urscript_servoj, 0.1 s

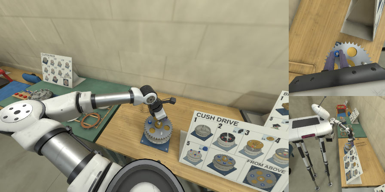R joints -69 104 87 139 74 54 10, 579 -111 998, 11 -46 -88, -97 -22 0, 16. Torso joints 670. Base. Camera 253 1 1467, 73 1 -68, 1 -100 0
servoj([-1.2090, 1.8186, 1.5107, 2.4259, 1.2844, 0.9370, 0.1670])
rq_move(218)
set_torso([0.670])
set_base([0.000, 0.000, 0.0000])

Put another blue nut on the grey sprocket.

servoj([-1.2064, 1.8150, 1.5261, 2.4278, 1.3001, 0.9297, 0.1645])
rq_move(255)
